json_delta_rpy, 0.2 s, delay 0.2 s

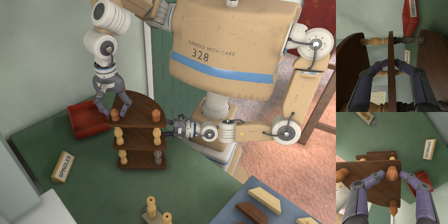R 429 -224 290, -1 1 -100, 36 -93 -1, 33, tips 0 -25 146, 0 25 146. L 305 -179 137, 37 -93 1, 1 -1 -100, 6, tips 0 11 145, 0 -11 146. Base. Camera 869 202 802, -67 -35 -66, -46 89 0

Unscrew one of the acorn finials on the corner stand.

{"right": {"position": {"x": 0.5, "y": -0.4, "z": 0.2}, "rotation": {"roll": 0.3, "pitch": 0.1, "yaw": -24.3}, "grip": 0.27}, "left": {"grip": 0.00}}
